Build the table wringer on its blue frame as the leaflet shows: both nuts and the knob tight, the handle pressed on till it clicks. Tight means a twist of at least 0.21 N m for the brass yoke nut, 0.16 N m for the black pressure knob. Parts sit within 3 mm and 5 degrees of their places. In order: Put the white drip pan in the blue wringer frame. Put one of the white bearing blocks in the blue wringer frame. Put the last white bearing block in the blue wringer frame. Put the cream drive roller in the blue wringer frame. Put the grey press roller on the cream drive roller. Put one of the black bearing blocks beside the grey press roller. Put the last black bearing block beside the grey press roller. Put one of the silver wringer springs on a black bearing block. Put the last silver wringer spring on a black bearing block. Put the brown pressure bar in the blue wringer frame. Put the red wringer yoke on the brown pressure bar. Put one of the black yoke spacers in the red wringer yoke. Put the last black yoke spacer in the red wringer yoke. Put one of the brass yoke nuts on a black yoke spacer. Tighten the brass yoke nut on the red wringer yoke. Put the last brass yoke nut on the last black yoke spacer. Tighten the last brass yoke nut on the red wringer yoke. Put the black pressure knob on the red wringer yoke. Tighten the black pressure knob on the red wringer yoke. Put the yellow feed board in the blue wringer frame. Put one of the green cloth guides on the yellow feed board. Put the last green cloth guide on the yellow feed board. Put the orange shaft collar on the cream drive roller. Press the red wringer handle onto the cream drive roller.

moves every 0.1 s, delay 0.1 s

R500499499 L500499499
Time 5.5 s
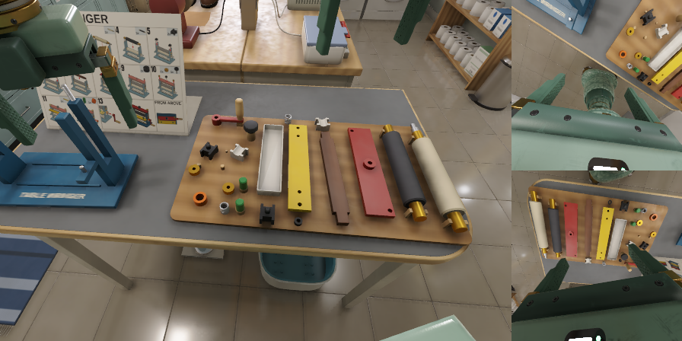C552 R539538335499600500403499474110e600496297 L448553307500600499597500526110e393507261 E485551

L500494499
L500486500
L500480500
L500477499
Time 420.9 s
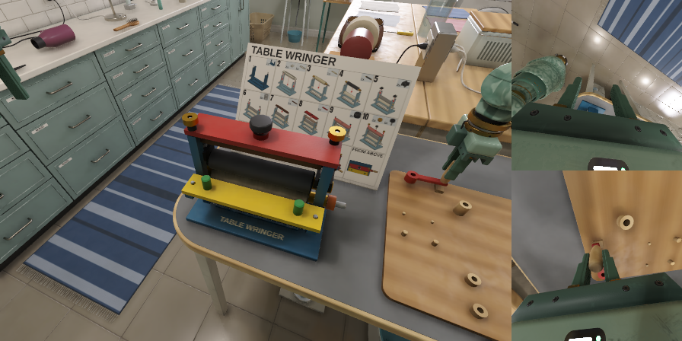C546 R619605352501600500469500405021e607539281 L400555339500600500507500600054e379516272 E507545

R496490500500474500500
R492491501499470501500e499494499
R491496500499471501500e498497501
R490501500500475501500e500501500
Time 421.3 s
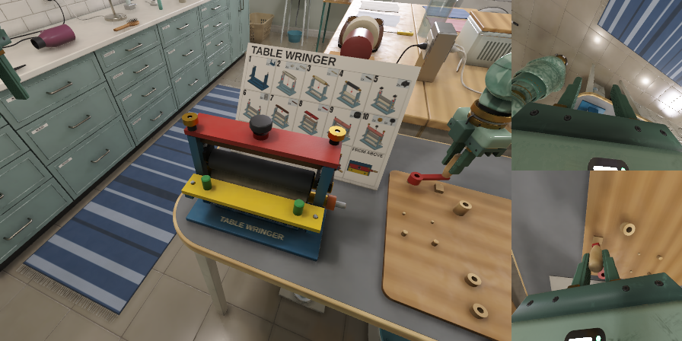C546 R616601353501600500511500401021e608537281 L400555339500600500507500600054e379516272 E507545

R492504500500480501500
R494505499500486500500
R496503500500493500500
hold
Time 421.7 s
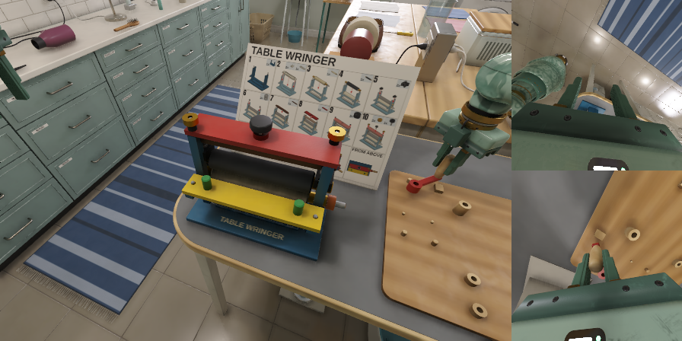C546 R613604353501600500537500407021e608539281 L400555339500600500507500600054e379516272 E507545

hold
R500499499500500500500
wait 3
R500500499
R500502499
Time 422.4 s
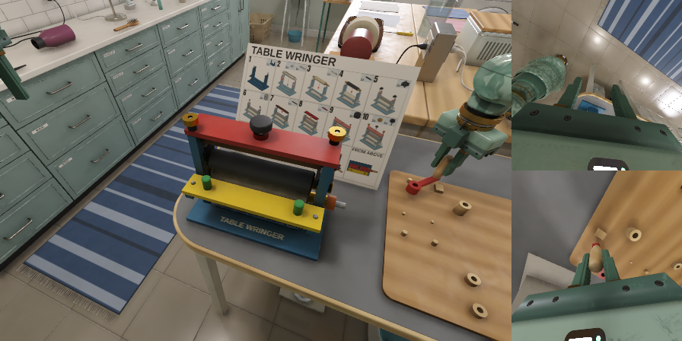C546 R613604353500600500538500407021e608539281 L400555339500600500507500600054e379516272 E507545

R500504499
R500505500
R500504500
R500504499501499500500
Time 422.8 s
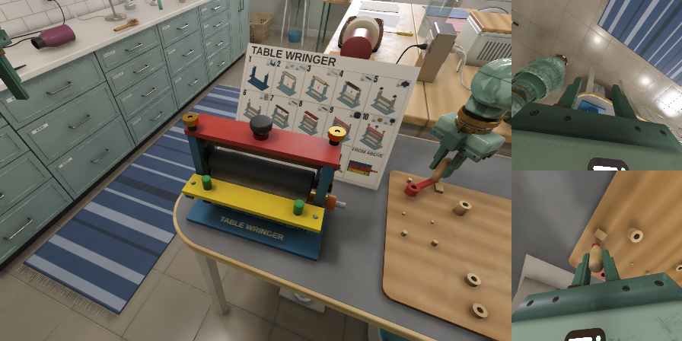C546 R613606353500600499538499407021e607540282 L400555339500600500507500600054e379516272 E507545

R500504499
R500504499
R500504500
R500504500
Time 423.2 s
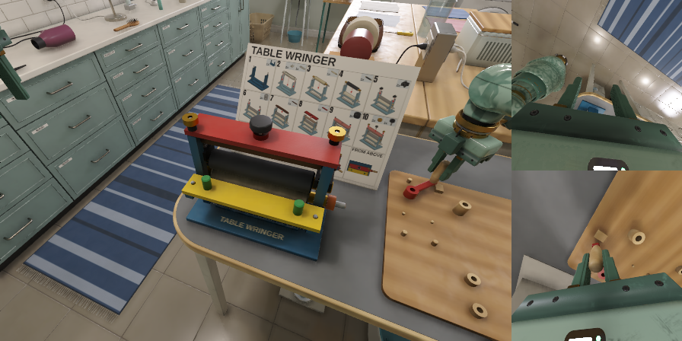C546 R613608353500600500539500408021e608541281 L400555339500600500507500600054e379516272 E507545

R500504499
R500504499
R500503499
hold
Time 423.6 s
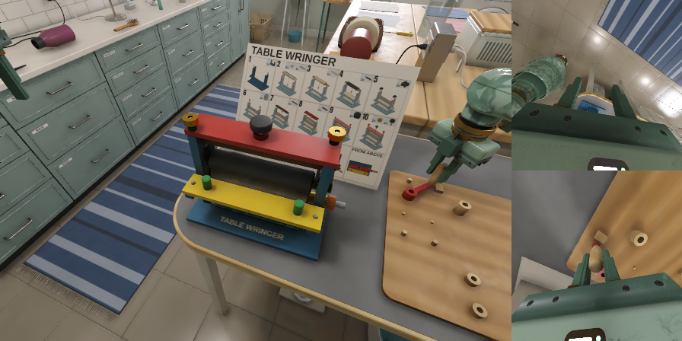C546 R613610353500600501539501408021e607542282 L400555340500600500507500600054e379516272 E507545

R500499500
hold
hold
hold
hold
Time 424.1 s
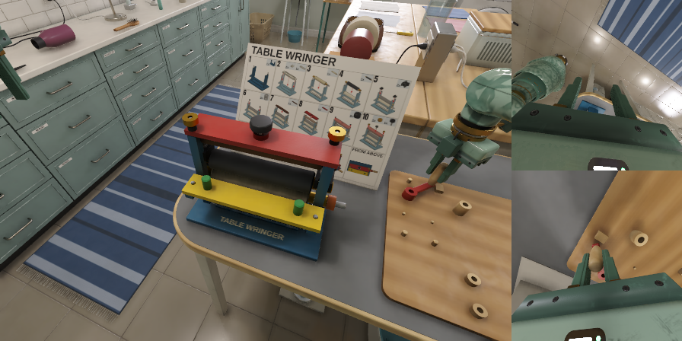C546 R613610353500600500539500408021e607542282 L400555339500600500507500600054e379516272 E507545

hold
R500499499500500500529
hold
hold
hold
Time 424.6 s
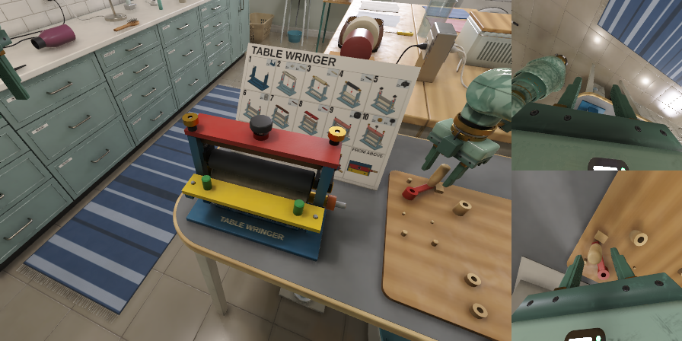C546 R613610353500600500539500408050e607542281 L400555339500600500507500600054e379516272 E507545

R500493500
R500482500
R497477498501500497500
R492480496503500492500
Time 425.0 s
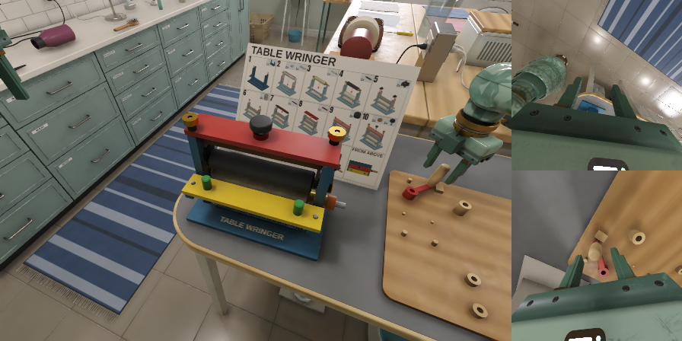C546 R613605353501600501539500408050e609538280 L400555339500600500507500600054e379516272 E507545

R486490494506500486500
R477502490507500482500
R473511488508500482500
R474513489508500483500e493490505
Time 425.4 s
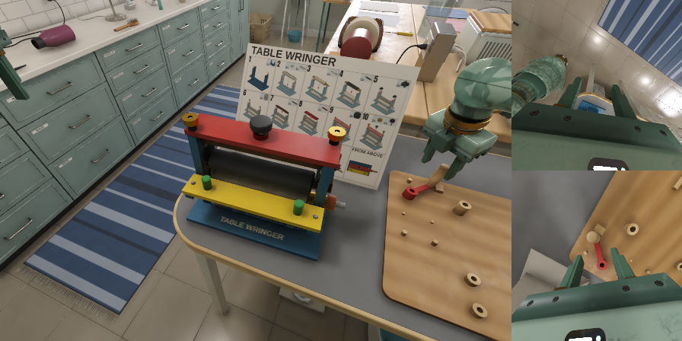C546 R605603350524597510538500408050e613532277 L400555340500600500507500600054e379516272 E507545

R478512491507500485500
R482509493505500487500
R488506494503500492500
R495502497501500497500
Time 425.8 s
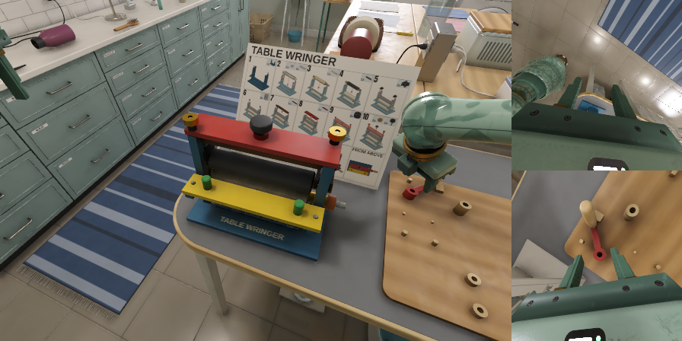C546 R596608346544588519538500408050e608530280 L400555339500600500507500600054e379516272 E507545

R500500499
hold
hold
hold
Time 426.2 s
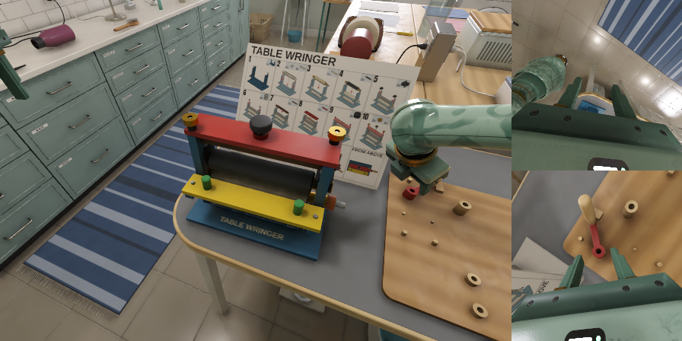C546 R596608346545587519538500408050e608530281 L400555339500600500507500600054e379516272 E507545

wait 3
R505509500500498500487
R509518501500496500500
R508520501500496500500
R504517501
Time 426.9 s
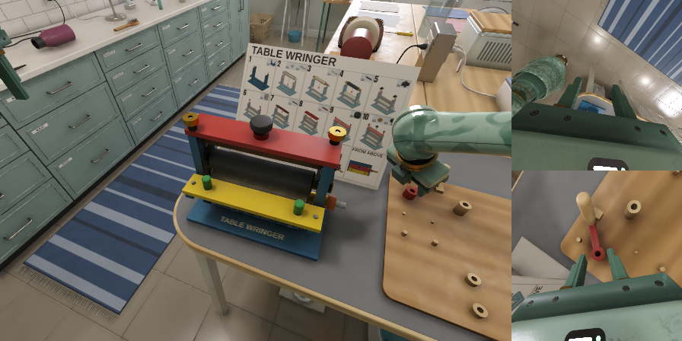C546 R598613346544587520542500409037e609534280 L400555339500600500507500600054e379516272 E507545

R501513500
R500510499
R500505499
hold
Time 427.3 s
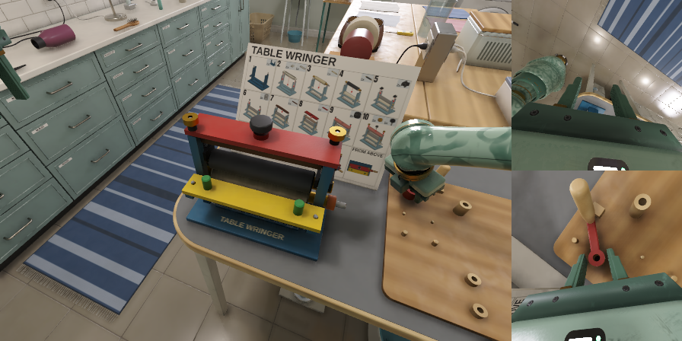C546 R599619346544587521543500409037e608537281 L400555339500600500507500600054e379516272 E507545

hold
R500500500500500500463
hold
hold
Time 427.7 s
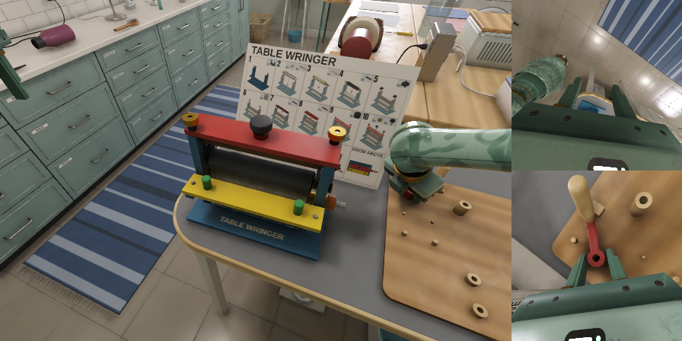C546 R599619346544587521543500410027e608537281 L400555339500600500507500600054e379516272 E507545

R500499499
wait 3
R499490499499501502500
R498480498497503506500
R495476495495507511500
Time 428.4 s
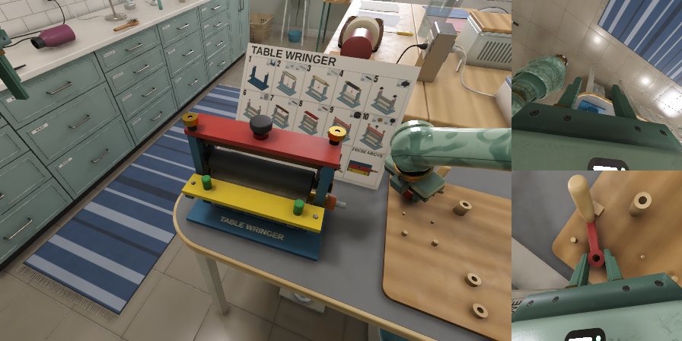C546 R599616346542589519542500409027e610535280 L400555339500600500507500600054e379516272 E507545

R490476492494510516500
R480476486493513522500
R471478480492515527500
R464482476493516530500
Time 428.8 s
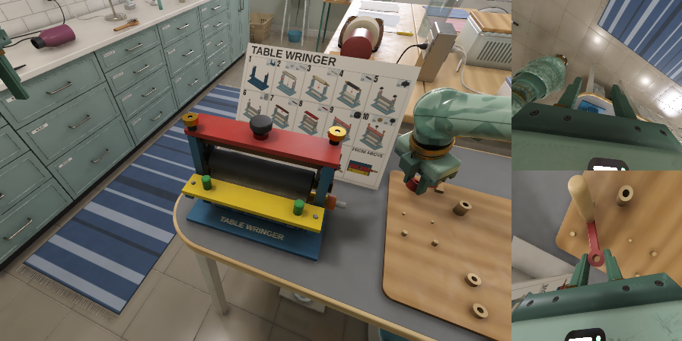C546 R592606341517598505526501403027e614531275 L400555339500600500507500600054e379516272 E507545

R460487474495517531500e519501482
R458489473496517532500e522504477
R457489474498516532500
R458489475501516532500
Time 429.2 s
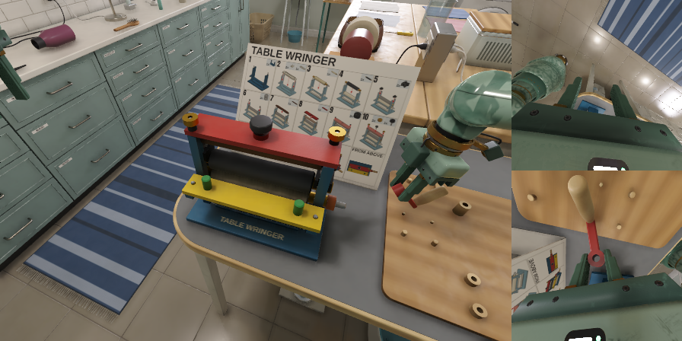C546 R574600330471596500501501400027e624533266 L400555340500600500507500600054e379517272 E507545

R460489477503517532500
R465492480504515528500
R471497483504512524500
R480505491504510519500
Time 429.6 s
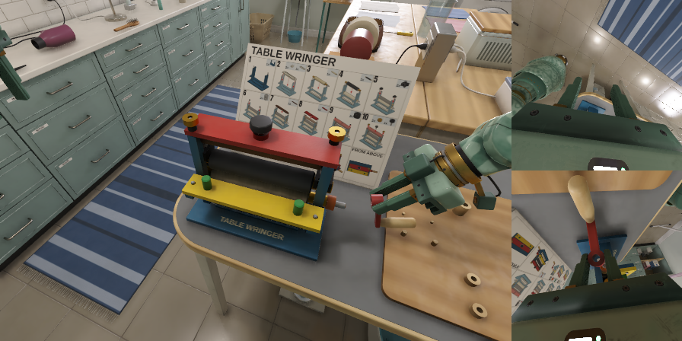C546 R558597321435574515478501402027e633541252 L400555340500600500507500600054e379517272 E507545

R489511498503507513500
R496508500502504507500
hold
hold
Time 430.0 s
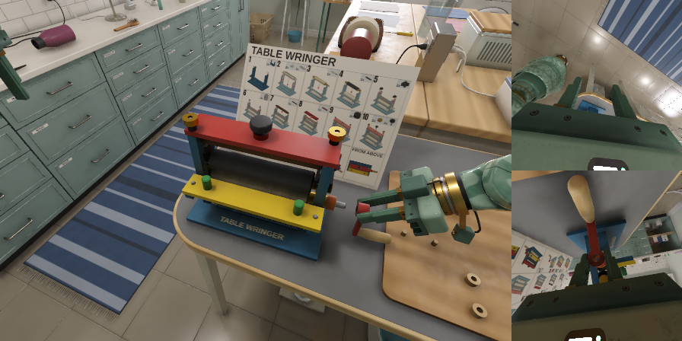C546 R554600320425562524469500405027e634546249 L400555340500600500507500600054e379516272 E507545

R500500499
hold
hold
hold
R495500500500499500500
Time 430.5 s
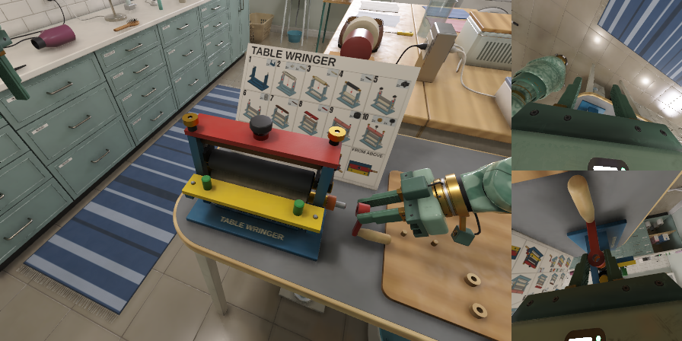C546 R554600320425562524469500405027e634546249 L400555340500600500507500600054e379516272 E507545

R492500501500499501500
R492499502
R494499501e498497505
R497499500
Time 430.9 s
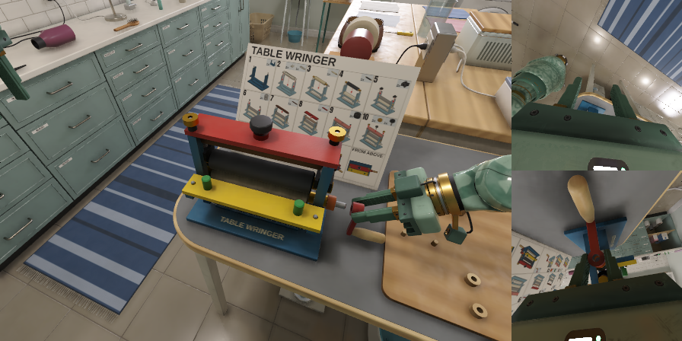C546 R550600321425561524470500405027e633546251 L400555340500600500507500600054e379516272 E507545

R499499500
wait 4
R499499500
R497499501
R496500501
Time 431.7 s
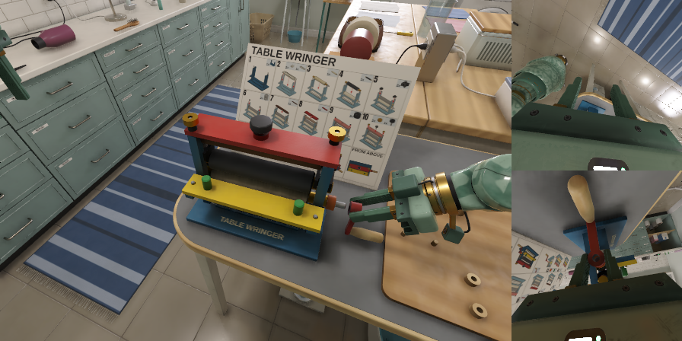C546 R550600321425561524470500405027e632546252 L400555340500600500507500600054e379516272 E507545

R495500501
R495499501
R495499501
R494500501
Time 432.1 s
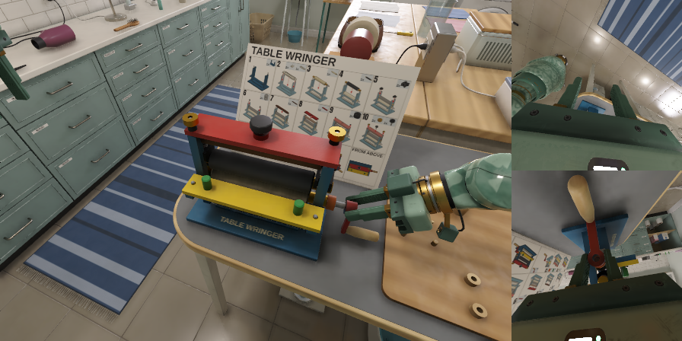C546 R548600322425561524470500405027e632546254 L400555340500600500507500600054e379516272 E507545

R493500502500499500500
R491500502
R489500503
R493500501
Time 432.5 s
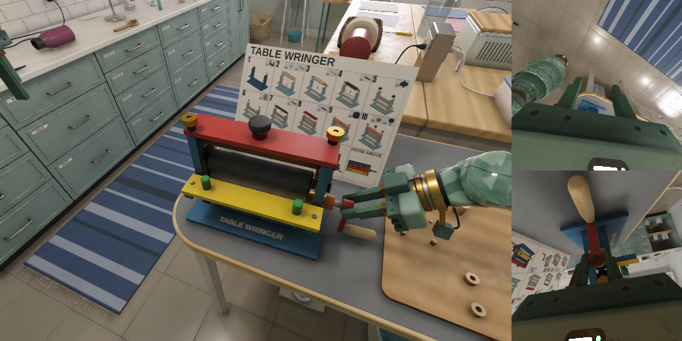C546 R546600323424561523470500404027e630546256 L400555340500600500507500600054e379516272 E507545

R496500501
R495500501
R494500501
R492500502
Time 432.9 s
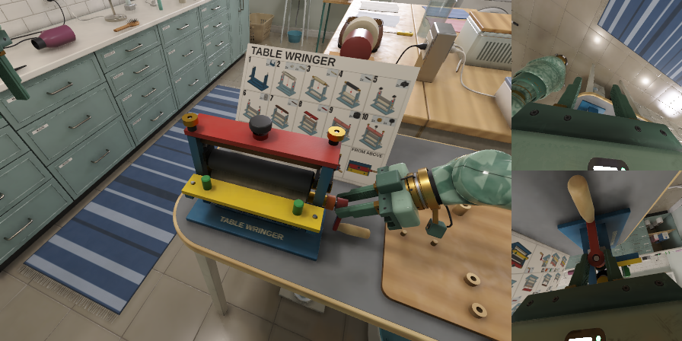C546 R544600324425561524469500405027e629546257 L400555340500600500507500600054e379517272 E507545

R491500502
R490500503
R488500503
R499500500500500500500 B500500500
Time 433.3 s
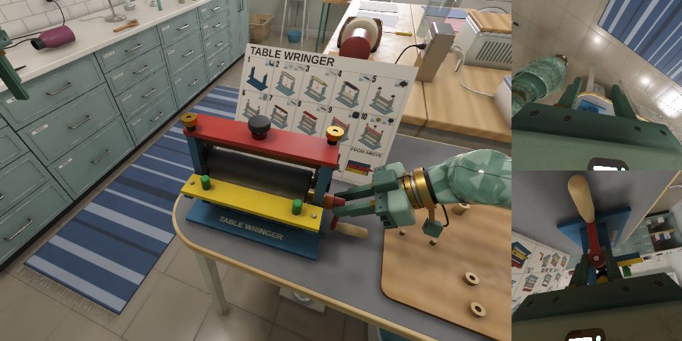C546 R542600324425562524469500405027e629546258 L400555340500600500507500600054e379517272 E507545

R499500500500499500500
hold
hold
hold
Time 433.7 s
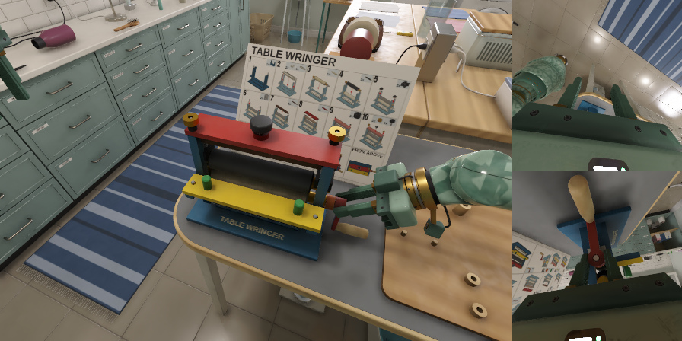C546 R543600324425562525469500405027e629546258 L400555340500600500507500600054e379517272 E507545

hold
R500501499
R501501499
R502501498
R504501498
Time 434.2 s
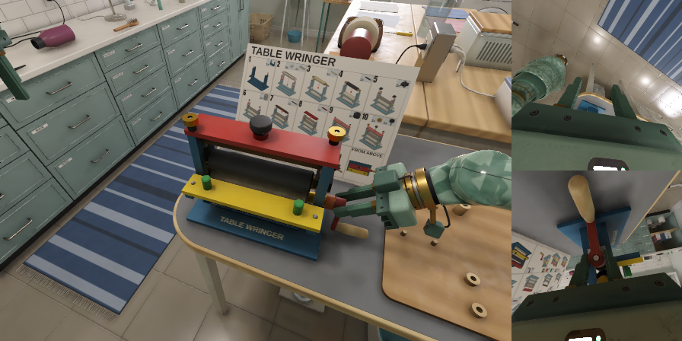C546 R543600324425562525468499405027e630546257 L400555340500600500507500600054e379516272 E507545

R505501497
R506501497
hold
R505501497500498500500
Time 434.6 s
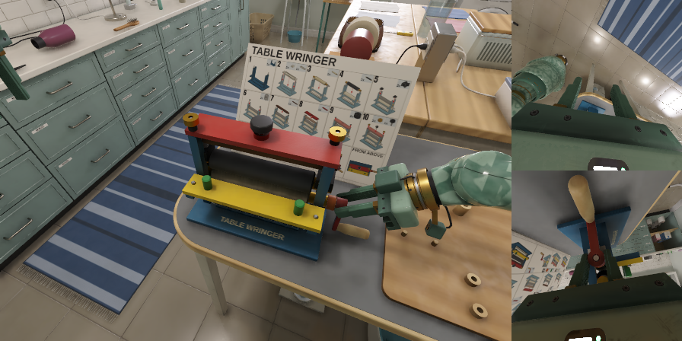C546 R544600323425561524469499405027e630546257 L400555340500600500507500600054e380516272 E507545

hold
hold
hold
R501499499500500500500
hold
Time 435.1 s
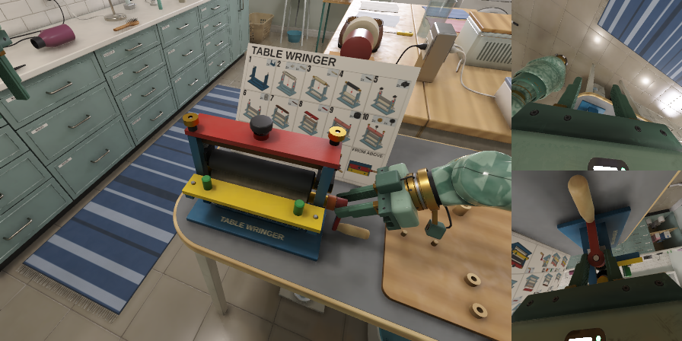C546 R544600323425561524469499405027e630546257 L400555340500600500507500600054e380516272 E507545

hold
hold
R500499499
hold
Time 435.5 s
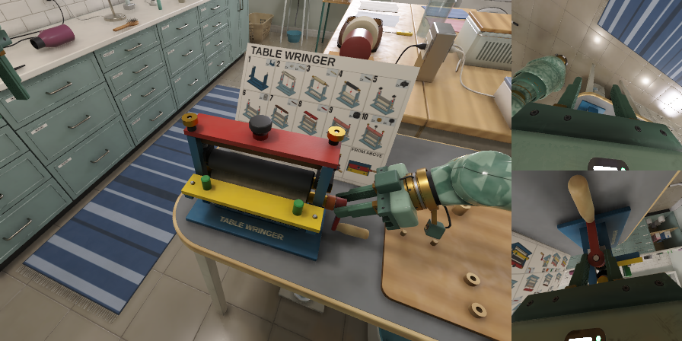C546 R543600323425561524469499405027e630546257 L400555340500600500507500600054e379516272 E507545

hold
hold
R500499499500500500515
hold
hold
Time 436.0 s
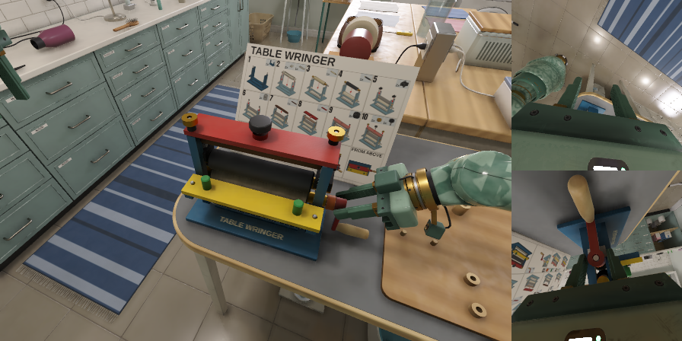C546 R543600323425561525468499405042e630546257 L400555340500600500507500600054e379516272 E507545

R500500500
R503500499
R512497495500498500500
R523494492
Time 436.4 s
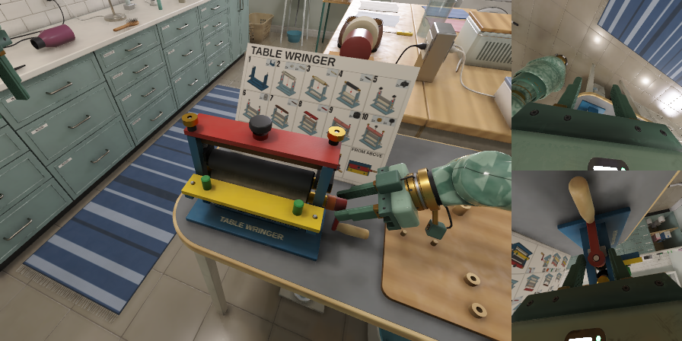C546 R546600322424561524470499405042e631546255 L400555340500600500507500600054e379516272 E507545

R533489489
R537483488
R534478489
R529476491
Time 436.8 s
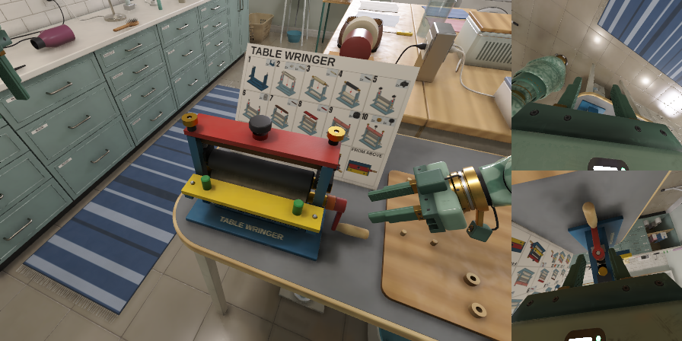C546 R561593318424561524470500405042e636544243 L400555340500600500507500600054e379516272 E507545

R523479493
R516485495
R508492497
hold
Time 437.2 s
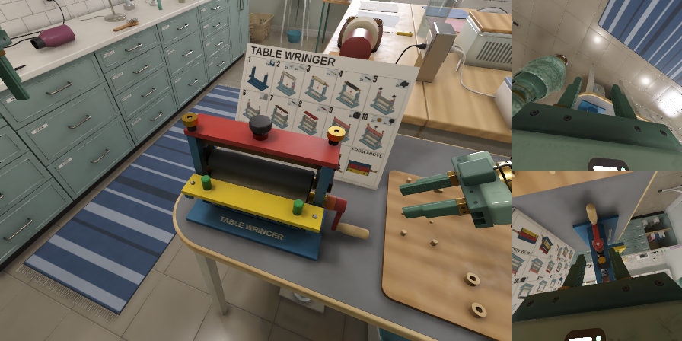C546 R568586316424561523470499405042e638542237 L400555340500600500507500600054e379517272 E507545

hold
hold
hold
hold
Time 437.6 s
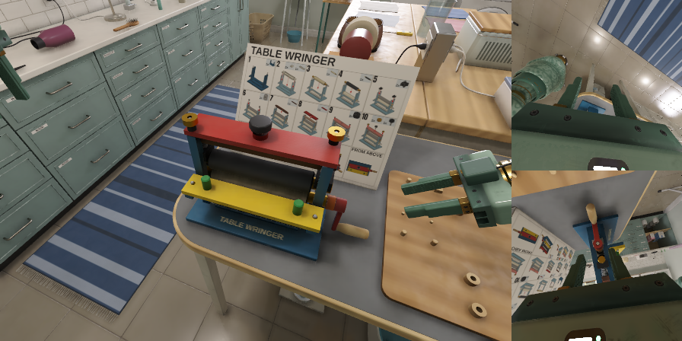C546 R568586316424561523470499405042e638542237 L400555340500600500507500600054e379516272 E507545

hold
hold
hold
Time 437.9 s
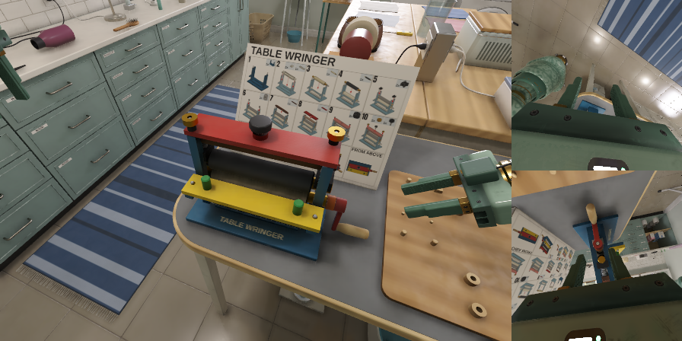C546 R568586316424561523470499405042e638542237 L400555340500600500507500600054e379516272 E507545

hold
hold
hold
hold
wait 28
done
